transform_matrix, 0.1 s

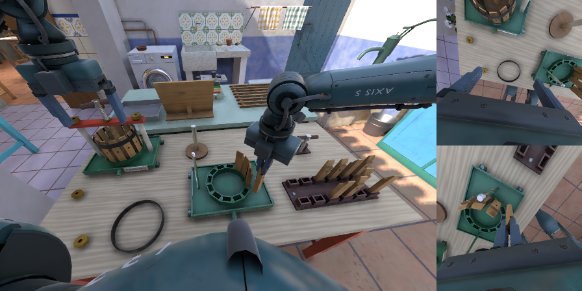R 375 -79 192, -1 -1 -100, -56 -83 1, 6. L 369 337 319, -2 1 -100, 26 -96 -2, 110. Base. Head 7 43. Camera 112 10 509, 73 9 -68, 12 -99 0
right matrix: 0.826 -0.564 -0.008 0.375 -0.564 -0.826 -0.006 -0.079 -0.004 0.009 -1.000 0.192; gripper: 0.006
left matrix: 0.964 0.264 -0.018 0.369 0.264 -0.965 0.012 0.337 -0.014 -0.016 -1.000 0.319; gripper: 0.110
base: 0.000 0.000 0.000
head: 0.123 0.749

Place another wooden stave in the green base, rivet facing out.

right matrix: 0.861 -0.509 -0.005 0.380 -0.509 -0.861 -0.001 -0.053 -0.003 0.004 -1.000 0.191; gripper: 0.000
left matrix: 0.964 0.264 -0.018 0.368 0.264 -0.965 0.011 0.338 -0.014 -0.015 -1.000 0.319
